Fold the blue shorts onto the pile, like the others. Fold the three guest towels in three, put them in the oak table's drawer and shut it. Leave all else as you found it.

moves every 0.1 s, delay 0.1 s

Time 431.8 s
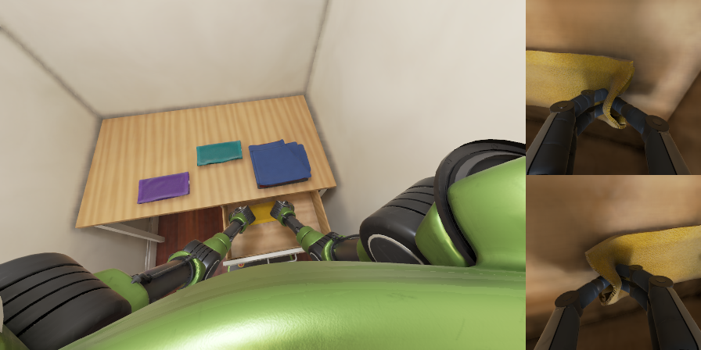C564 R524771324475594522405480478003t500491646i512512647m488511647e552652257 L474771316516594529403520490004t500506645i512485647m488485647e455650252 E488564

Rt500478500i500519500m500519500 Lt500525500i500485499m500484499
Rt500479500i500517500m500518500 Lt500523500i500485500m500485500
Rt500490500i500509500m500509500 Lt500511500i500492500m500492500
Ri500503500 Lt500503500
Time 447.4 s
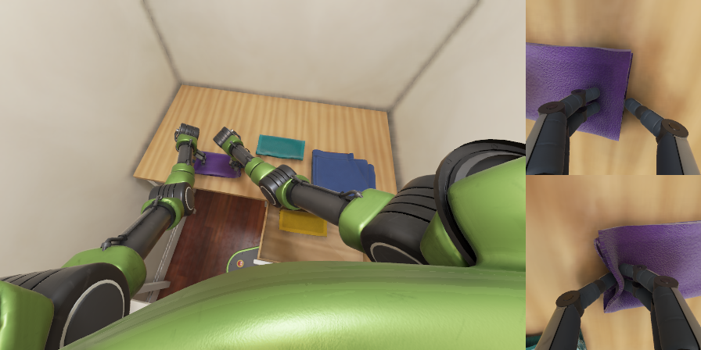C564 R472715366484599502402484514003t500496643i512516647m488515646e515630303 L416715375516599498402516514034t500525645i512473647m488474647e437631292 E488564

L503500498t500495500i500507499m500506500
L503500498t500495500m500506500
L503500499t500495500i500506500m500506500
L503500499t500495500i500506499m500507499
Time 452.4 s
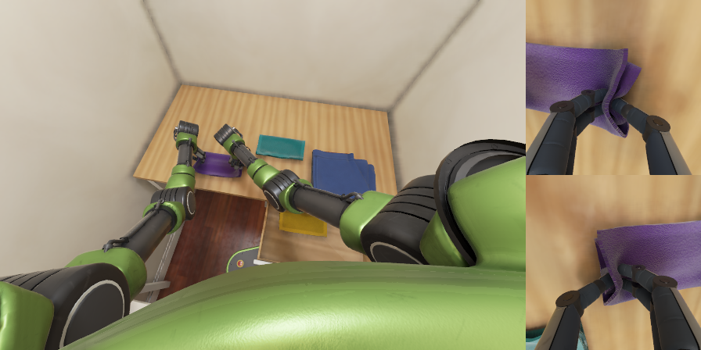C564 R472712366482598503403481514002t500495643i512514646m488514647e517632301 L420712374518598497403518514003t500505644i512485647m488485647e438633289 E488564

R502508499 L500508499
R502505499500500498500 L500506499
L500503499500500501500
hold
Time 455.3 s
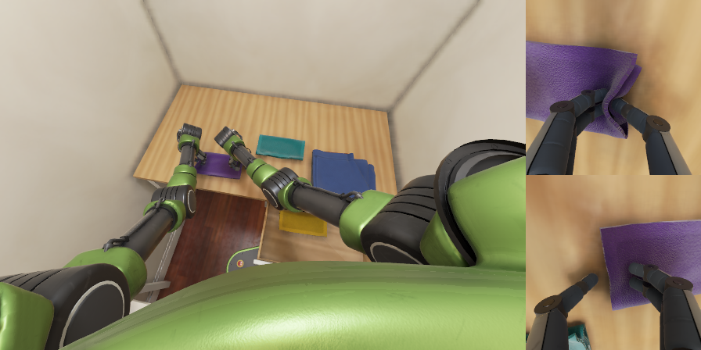C564 R474714366485599502402484514043t500470646i512530646m488530647e517632301 L419714374516599498402516514003t500505644i512485647m488485647e438632290 E488564

hold
R502499499
hold
hold
hold
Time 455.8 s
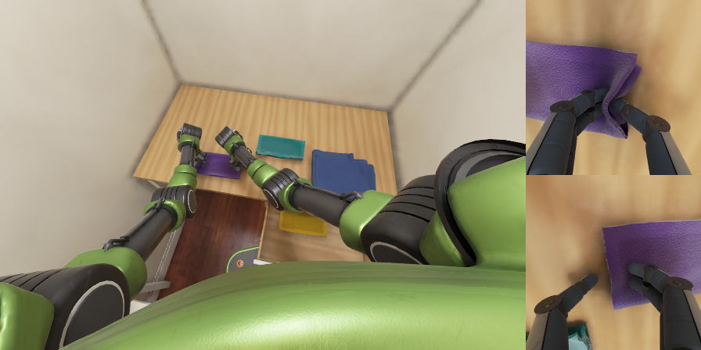C564 R474714366485599502402484514043t500470646i512530646m488530647e517632301 L419714374516599498402516514003t500505644i512485647m488485647e438632290 E488564

R499499499
R498500500
R496502500
R495504500
R495504500
R497504500
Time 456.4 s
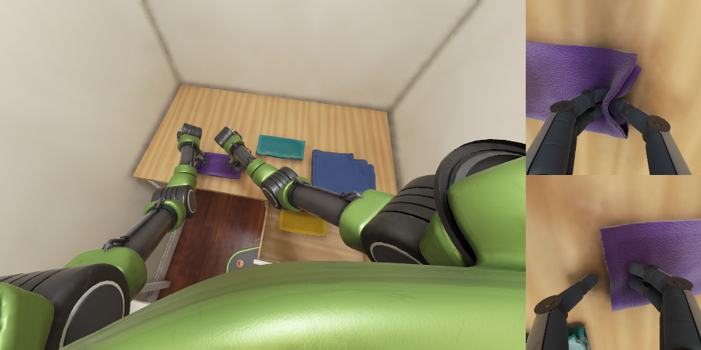C564 R473714366485599502402484514043t500470646i512530646m488529647e516631302 L419714374516599498402516514003t500505644i512485647m488486647e438632290 E488564

hold
Ri500500501
hold
hold
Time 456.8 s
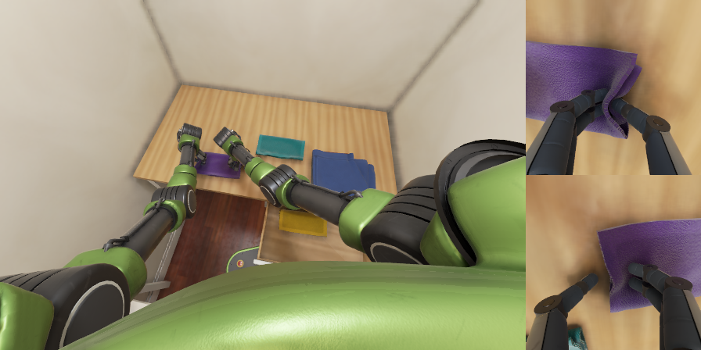C564 R472715366485599502402484514042t500470646i512529646m488529646e515630303 L419714375516599498402516514003t500505645i512486647m488486647e438632291 E488564

R499501499t500505500i500495500m500495500
R498501499
R497501500t500505500i500495500
R498501500t500505500i500495500m500495500
R498501499t500505500i500495500
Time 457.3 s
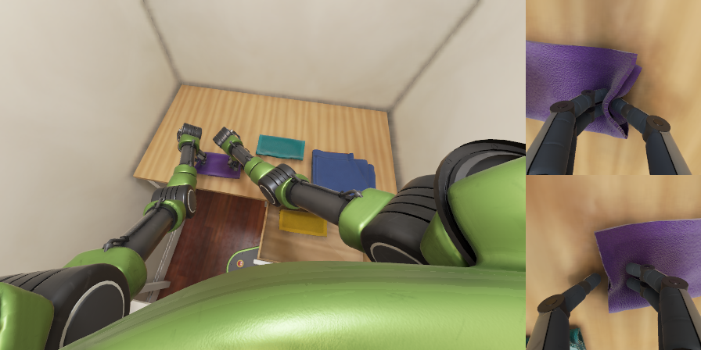C564 R471715366484599502402484514033t500475645i512524647m488525646e514629304 L419714375516599498402516514003t500505645i512485647m488486647e438632291 E488564

R498501499t500505500i500495500m500496500
R498501499t500505500i500495500m500496500
R498501499t500505500i500495500m500496500
R498501499t500505500i500495500m500496500
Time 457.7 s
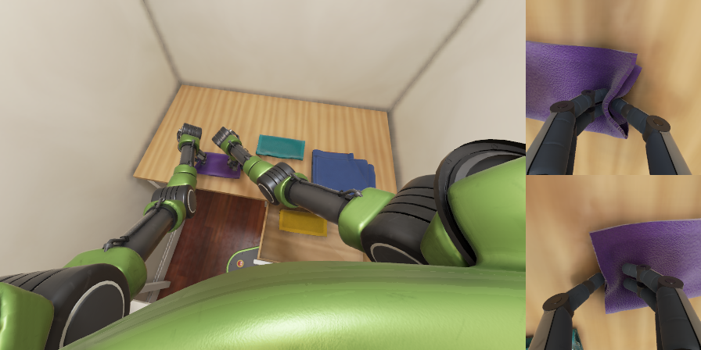C564 R470715367484599502402484514022t500481645i512519646m488520646e513628305 L419714375516599498402516514003t500505645i512485647m488486647e438632291 E488564

R498501499t500505500i500495500m500496501
R498501499t500505500i500495500
R498501499t500505500i500495500m500496500
Rt500505500i500495500m500495500
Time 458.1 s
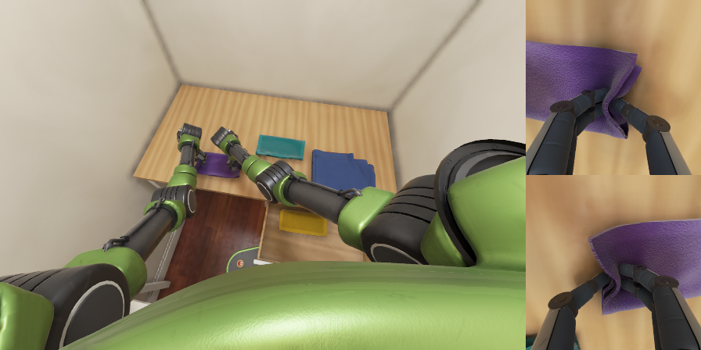C564 R469715367484599502402484514012t500486646i512515646m488515646e512627305 L419714375516599498402516514003t500505645i512485647m488486647e438632291 E488564

Rt500506500i500495500
Rt500506499i500495500m500496500
Rt500502499i500495500m500495500
Ri500499500m500495500
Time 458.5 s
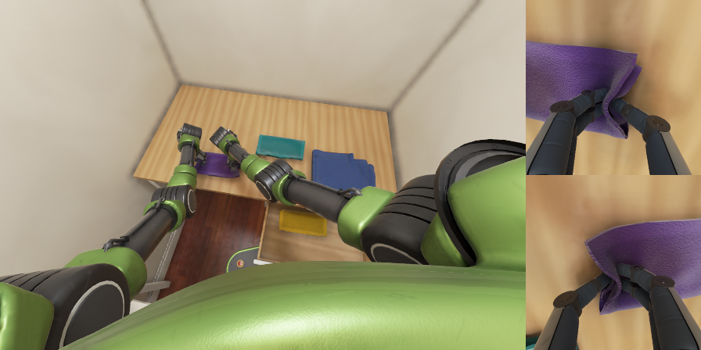C564 R468715367484599502402484514007t500488646i512512647m488512647e512626306 L419714375516599498402516514003t500505645i512486647m488486647e438632291 E488564

Ri500499499m500494500
Rm500494499
Rt500504498i500497499m500497498
Rt500509496i500493498m500494497
Rt500513494i500490496m500490495
Rt500514494i500488496m500489496
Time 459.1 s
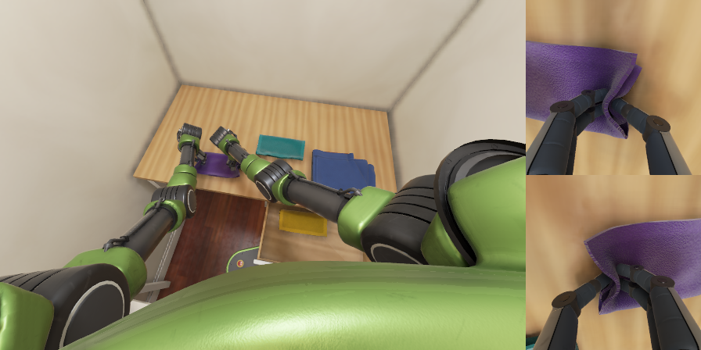C564 R468715367484599503402484514004t500490645i512512646m488510646e512626306 L419714375516599498402516514003t500505645i512485647m488486647e438632291 E488564

hold
Ri500489496
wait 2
R503501498 L501499499
R503499498500500500500 L501498499
R502496499500500501500 L501495499500500499500
R501493499501501502500 L501492498501501497500
R500488499502501503500m500490496 L500488498501501496500
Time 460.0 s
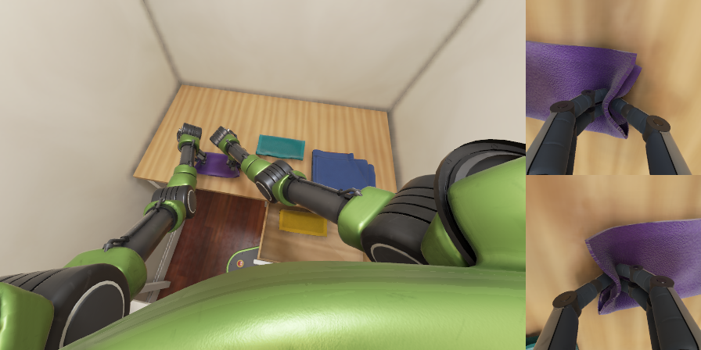C564 R468714367483599502402483514003t500490645i512512646m488509646e513627304 L419714374516599498402516514003t500505645i512485647m488486647e438633290 E488564

R500484499502501505500 L501485498501501495500
R500481498502501505500 L500483498501501495500
R501480498502501506500 L500482498500501494500
R501479498502500505500 L500481499500500494500
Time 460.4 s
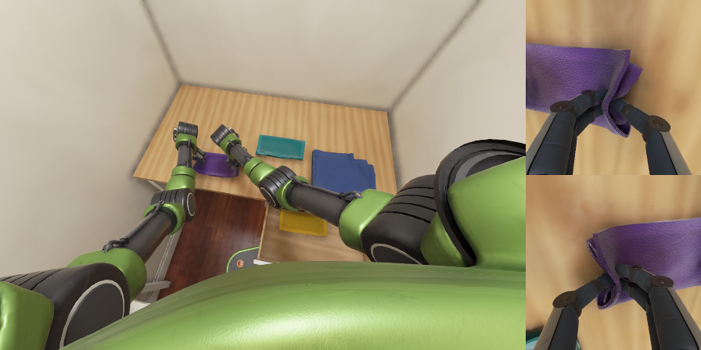C564 R468711367480598505403479514002t500491645i512511646m488509647e516631301 L420710374521598498403521515003t500505644i512485647m488486647e437634288 E488564

R502480499502500505500 L500480500500500494500
R501482499502500504500 L501482500501500495500
R502485499502500504500 L500485499501500496500
R501488498 L500488499
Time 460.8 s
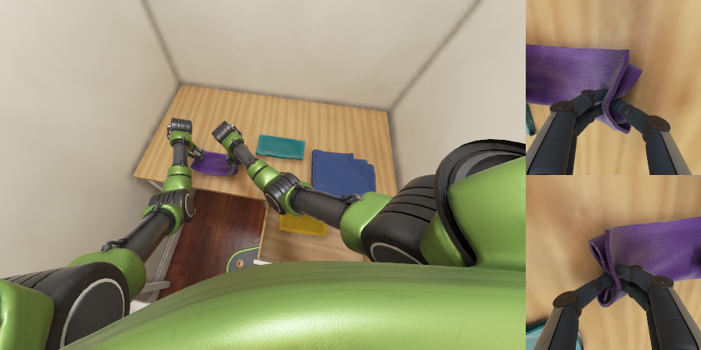C564 R468704367474596507405473514002t500491645i512511646m488509647e520635297 L420704374527596499405527516003t500505644i512485647m488485647e436634287 E488564

R501492499 L500491499500500498500
hold
R501498499500500501500 L501497499
hold
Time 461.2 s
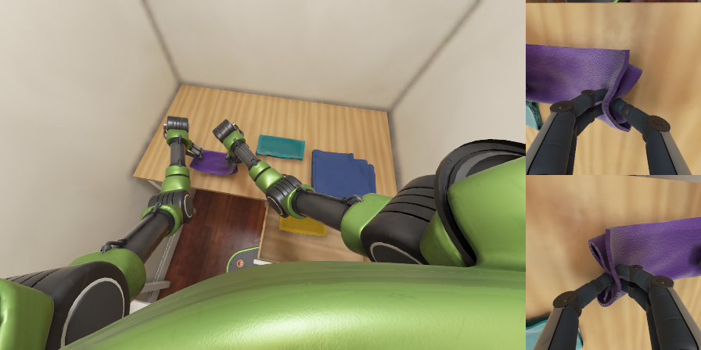C564 R468702367472596508405471514002t500491645i512511646m488509647e520636297 L419701374529596499406529516003t500505644i512485647m488485647e435634287 E488564

hold
hold
hold
hold
hold
